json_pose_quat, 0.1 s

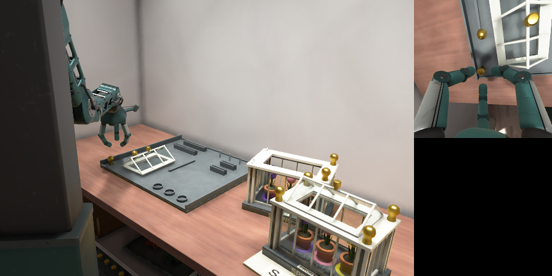R 607 -52 109, 23 1 -97, -97 -4 -23, 36, tips 0 -26 153, 23 13 152, -23 13 153. Base. Camera -649 -270 573, 94 -10 -34, -10 -100 2
{"arm": {"position": [0.607, -0.052, 0.109], "rotation": [0.085, -0.718, 0.687, -0.078], "gripper": 0.036, "thumb": [0.000, -0.026, 0.153], "index": [0.023, 0.013, 0.152], "middle": [-0.023, 0.013, 0.153]}, "base": [0.000, 0.000, 0.000]}

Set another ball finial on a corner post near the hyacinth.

{"arm": {"position": [0.610, -0.031, 0.087], "rotation": [0.115, -0.720, 0.676, -0.108], "index": [0.022, 0.013, 0.152], "middle": [-0.023, 0.014, 0.153]}}
